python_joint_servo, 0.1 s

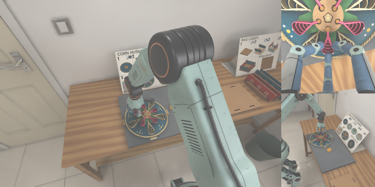R joints -10 36 103 -3 34 -117, 471 90 79, 0 0 -100, -64 77 0, 20, tips 0 -18 147, 15 8 146, -16 9 146. Torso joints 269. Base. Camera 47 188 755, 62 -19 -76, -29 -96 0
arm.servo_j([-0.181, 0.621, 1.799, -0.050, 0.586, -2.044])
arm.gripper.move(0.020)
arm.move_thumb(0.000, -0.018, 0.147)
arm.move_index(0.015, 0.008, 0.146)
arm.move_middle(-0.016, 0.009, 0.146)
torso.move(0.269)
base.move(0.000, 0.000, 0.000)

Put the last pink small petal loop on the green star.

arm.servo_j([-0.180, 0.628, 1.798, -0.050, 0.579, -2.044])
arm.gripper.move(0.005)
arm.move_thumb(0.000, -0.011, 0.143)
arm.move_index(0.006, 0.002, 0.141)
arm.move_middle(-0.006, 0.004, 0.141)
